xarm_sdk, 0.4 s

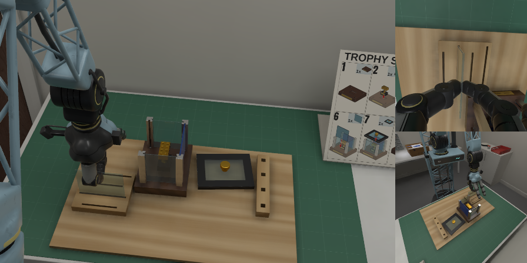R 568 115 117, 11 2 -99, 98 16 11, 0, tips 0 -11 175, 30 110 168, 0 8 178, -30 112 167. Camera -83 -277 963, 70 17 -70, 27 -96 3
arm.set_servo_cartesian([567.5, 114.6, 116.9, 173.5, -0.2, 99.3])
arm.set_gripper_position(0)
arm.move_thumb(0.0, -10.6, 174.9)
arm.move_index(30.3, 110.2, 168.5)
arm.move_middle(0.0, 8.3, 177.7)
arm.move_ring(-30.3, 112.3, 167.0)

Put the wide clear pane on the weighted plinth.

arm.set_servo_cartesian([567.7, 114.7, 166.4, 173.5, -0.2, 99.3])
arm.move_thumb(0.0, 15.9, 159.4)
arm.move_index(30.3, 101.1, 174.1)
arm.move_middle(0.0, -33.6, 149.8)
arm.move_ring(-30.3, 99.0, 174.2)
